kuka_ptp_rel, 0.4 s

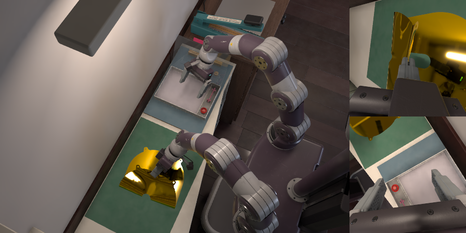R joints 21 25 11 98 -142 -54 -114, 480 -231 184, 17 46 -87, 93 -36 -1, 94. L joints -27 18 53 79 -63 49 72, 473 146 76, 34 58 -74, 1 -79 -62, 2. Torso joints 623. Base. Camera 249 422 1419, 18 -37 -91, -91 -42 0

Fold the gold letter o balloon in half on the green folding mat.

R: GRIP(94.0)
L: PTP_REL {A1 -4.61, A2 8.46, A3 -4.07, A4 -7.48, A5 6.59, A6 3.66, A7 -0.34}
L: GRIP(0.0)
